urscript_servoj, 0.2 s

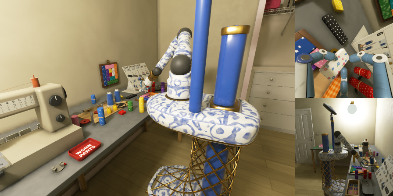R joints 80 56 42 115 0 -15 7, 521 -319 80, 69 -13 -71, 19 -92 35, 39, tips 0 -31 133, 20 11 131, -24 15 133. Torso joints 583. Base. Camera -179 728 437, 50 -80 -34, -86 -51 -4
servoj([1.3934, 0.9855, 0.7381, 2.0144, 0.0032, -0.2555, 0.1287])
rq_move(185)
set_thumb([0.000, -0.031, 0.133])
set_index([0.020, 0.011, 0.131])
set_middle([-0.024, 0.015, 0.133])
set_torso([0.583])
set_base([0.000, 0.000, 0.0000])

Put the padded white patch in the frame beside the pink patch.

servoj([1.6109, 1.0288, 0.8206, 2.0466, -0.1574, -0.1362, 0.0611])
rq_move(212)
set_thumb([0.000, -0.029, 0.131])
set_index([0.021, 0.012, 0.131])
set_middle([-0.022, 0.011, 0.132])
